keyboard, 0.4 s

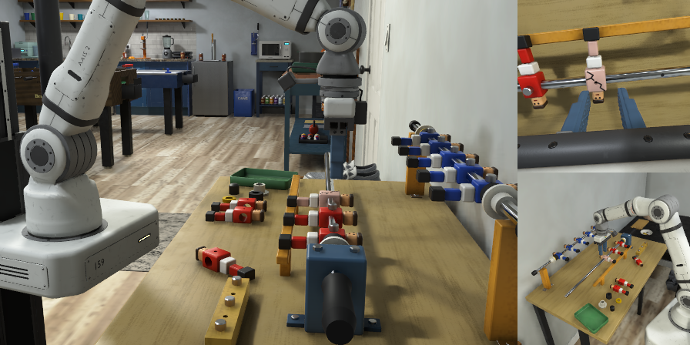R 131 206 903, 0 100 1, 12 -1 99, 34. Camera 331, 0 23 97, 100 0 0

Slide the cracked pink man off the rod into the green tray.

> d14 f33 s10
